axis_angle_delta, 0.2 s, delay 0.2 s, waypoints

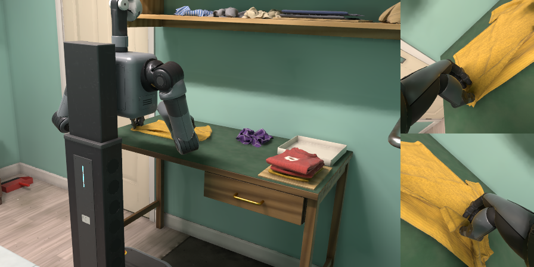R 498 -3 30, 1 0 -100, 100 4 1, 22, tips 17 27 124, 25 66 125, 6 66 125, -14 67 121. L 465 292 26, 0 0 -100, -100 3 0, 22, tips 17 -27 124, 25 -66 125, 6 -66 124, -14 -66 121. Base. Camera -1134 -1156 637, 80 52 -29, 55 -84 3

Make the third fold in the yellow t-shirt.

right position: 0.7 0.0 0.0; rotation: 0.02 -0.08 1.00 0.4; gripper: 3.6; thumb: 0.0 -0.8 0.0; index: 0.1 0.9 0.0; middle: 0.0 0.9 0.0; ring: -0.1 0.8 0.0
left position: 0.4 0.1 -0.2; rotation: 0.84 0.54 -0.03 0.2; gripper: 3.6; thumb: 0.0 0.8 0.0; index: 0.1 -0.9 0.0; middle: 0.0 -0.9 0.0; ring: -0.1 -0.9 0.0
base: 0.0 0.0 0.0
